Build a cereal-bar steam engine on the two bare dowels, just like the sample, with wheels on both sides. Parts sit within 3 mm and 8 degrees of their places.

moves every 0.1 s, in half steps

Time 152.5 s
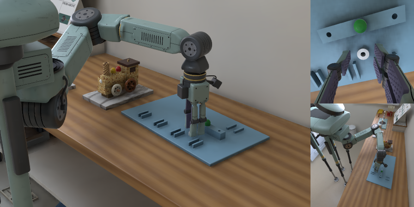C525 R531652540500600500540500408042e451589584

R500500500
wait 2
R501506497
R502512496
R501512497
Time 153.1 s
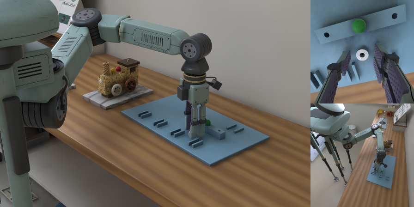C525 R531654540501600500540500408042e451590584

R500510500
hold
R500502500
R500500500500500500475
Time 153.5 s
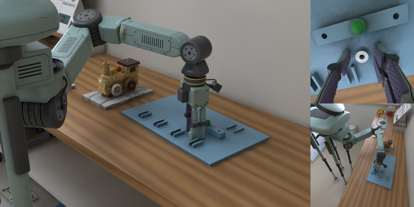C525 R531655540501600500540500408042e452590584

hold
hold
hold
hold
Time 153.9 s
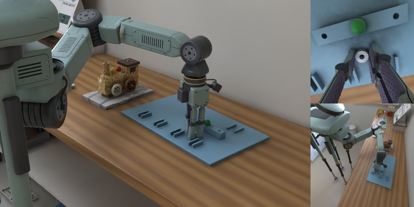C525 R531655540501600500540500408021e452590584

hold
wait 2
R500498500
R500490500
R500478500
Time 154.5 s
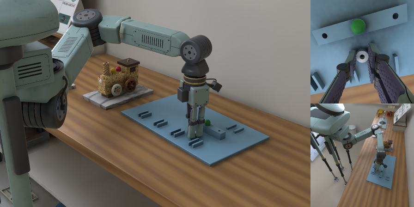C525 R531654540501600500540500408020e452590584

R500462500
R500452500
R498442504
R493440511
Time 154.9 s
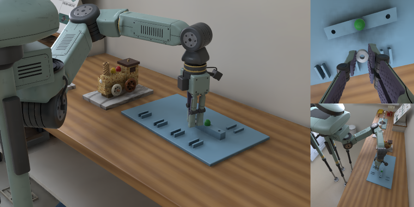C525 R531644540501600500540500408020e450586582

R485450525
R475464540
R465476555
R457482569
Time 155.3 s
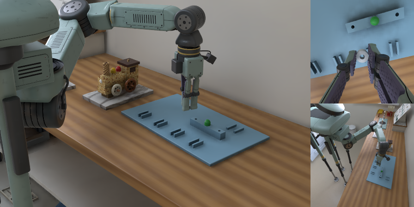C525 R525635548501600500540500408020e442583583

R450484580
R445482588
R443482589e434516506
R445482588
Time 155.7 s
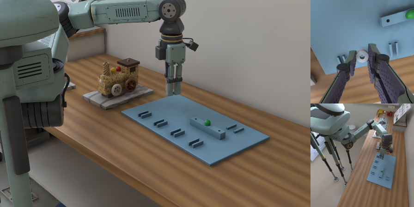C525 R514631567501600500540500408020e426586585

R444482591
R443482589501500502500
R442482592
R442482592
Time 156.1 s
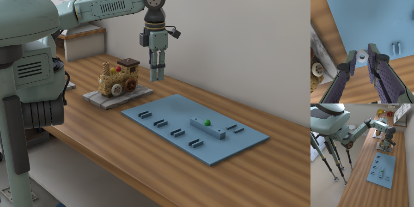C525 R501627587501600500540500408020e413588584

R445482588
R444480591
R445482588e472478484
R445484588e477474484
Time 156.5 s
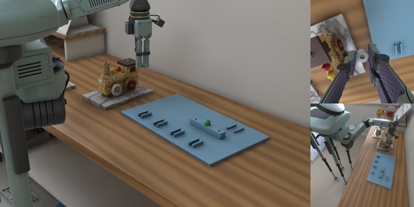C525 R489623606500600499540499408020e405588582

R450482580
R460486563
R472490547
R482494529
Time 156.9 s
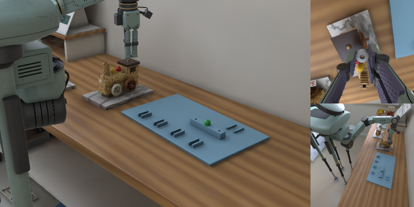C525 R479620621501600500540499408020e403586581

R494498513
R499500503
hold
hold
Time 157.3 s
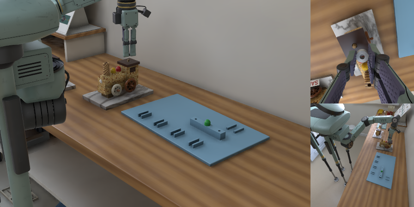C525 R478620623500600500540500408020e403586581

R500500512
R500504521
R500514521
R500524516
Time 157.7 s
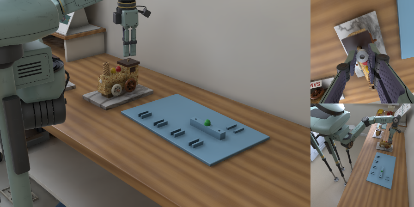C525 R479621626500600500540500408020e405587581

R501524509
R501522502
R500518500
R498514501
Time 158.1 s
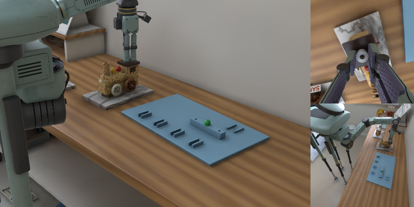C525 R479626627500600500540500408020e404590582

R500510500
R500504500
hold
hold
R500500500500500500514
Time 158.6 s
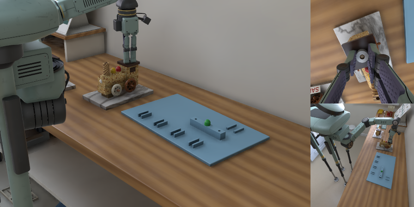C525 R478627627500600500540500408020e404590582

hold
hold
hold
hold
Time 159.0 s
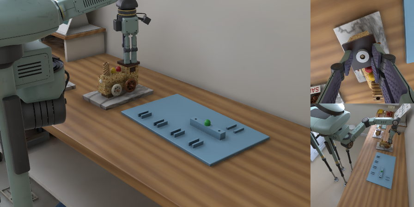C525 R478627627500600500540500408034e404590582

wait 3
R500494500500500500526
R500480500
R499464498
R499450494
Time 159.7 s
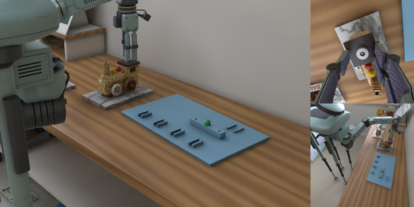C525 R478623627500600500540500408049e405588582

R493450481
R486460464
R480474449
R476486435
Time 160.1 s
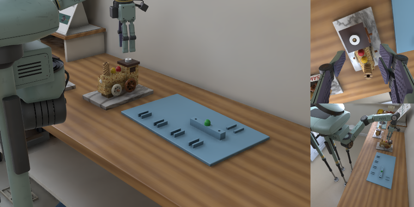C525 R476614620500600501540500408060e401583579

R470490420
R466490409498500501500
R463488401
R463490401
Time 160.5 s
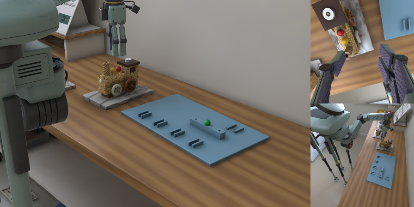C525 R469612601500600501540501408060e389582572

R465492407
R468492421
R475494438
R486496460
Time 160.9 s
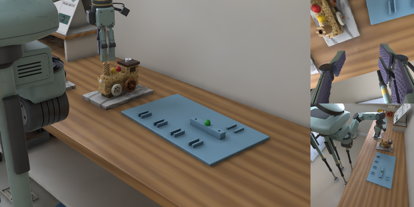C525 R462610583500600501540501408060e379581565

R491498477
hold
hold
hold
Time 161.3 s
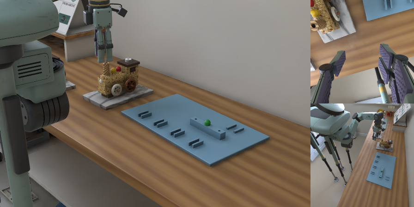C525 R461610581500600500540500408060e378581564

hold
hold
hold
hold
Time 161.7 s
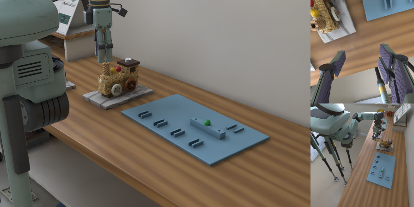C525 R461610581500600500540500408060e378581564

hold
hold
hold
hold
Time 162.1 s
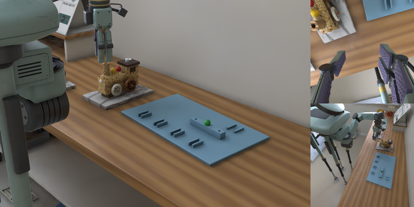C525 R461610581500600500540500408060e378581564

done
